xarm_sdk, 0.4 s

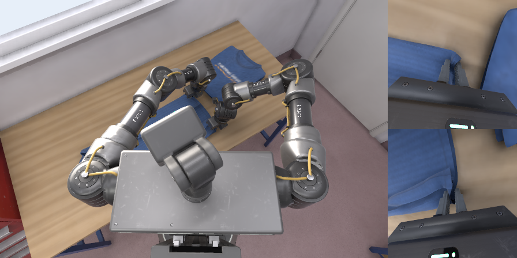R 433 -83 16, 10 18 -98, 54 -83 -9, 14. L 612 33 17, 18 22 -96, 55 -83 -9, 14. Base. Camera -33 -6 1021, 41 2 -91, 1 -100 -2
right.set_servo_cartesian([432.8, -83.5, 15.9, -174.6, -10.5, 32.2])
right.set_gripper_position(105)
left.set_servo_cartesian([612.2, 33.4, 17.1, -174.7, -15.5, 32.3])
left.set_gripper_position(106)
base.move(0.0, 0.0, 0.0)

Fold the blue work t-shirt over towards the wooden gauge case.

right.set_servo_cartesian([431.8, -81.6, 11.9, -174.6, -10.5, 32.2])
right.set_gripper_position(51)
left.set_servo_cartesian([610.7, 36.2, 13.0, -174.7, -15.4, 31.8])
left.set_gripper_position(47)
base.move(0.1, 0.0, 0.0)
